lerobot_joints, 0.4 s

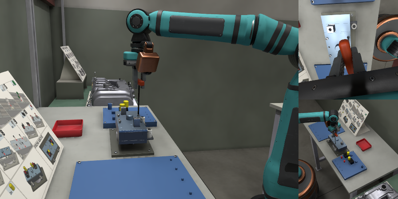R joints 13 -9 95 0 93 -129, 549 -110 1088, 0 0 -100, -90 -43 0, 17. Camera 450 753 1241, 7 -97 -23, -100 -8 3
{"j1.pos": 12.8, "j2.pos": -8.8, "j3.pos": 95.3, "j4.pos": 0.2, "j5.pos": 93.3, "j6.pos": -128.5, "grip.pos": 16}

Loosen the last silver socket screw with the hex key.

{"j1.pos": 12.8, "j2.pos": -8.9, "j3.pos": 95.0, "j4.pos": 0.1, "j5.pos": 93.5, "j6.pos": -169.5, "grip.pos": 0}
